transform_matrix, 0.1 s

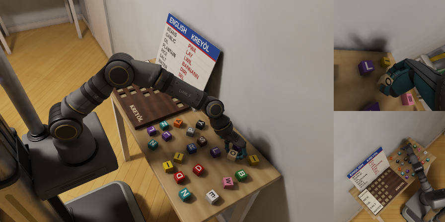R 561 -288 40, 0 0 -100, 51 -86 0, 26, tips 13 21 104, 18 59 105, 3 60 105. Base. Camera 102 -632 755, 34 64 -69, 88 -47 0
matrix: 0.863 0.506 0.000 0.561 0.506 -0.863 -0.002 -0.288 -0.002 0.002 -1.000 0.040; gripper: 0.026; thumb: 0.013 0.021 0.104; index: 0.018 0.059 0.105; middle: 0.003 0.060 0.105
base: 0.000 0.000 0.000

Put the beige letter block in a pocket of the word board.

matrix: 0.863 0.505 -0.001 0.561 0.505 -0.863 -0.002 -0.287 -0.002 0.001 -1.000 0.063; gripper: 0.011; thumb: 0.014 0.032 0.101; index: 0.017 0.051 0.104; middle: 0.003 0.057 0.104
base: 0.000 0.000 -0.001
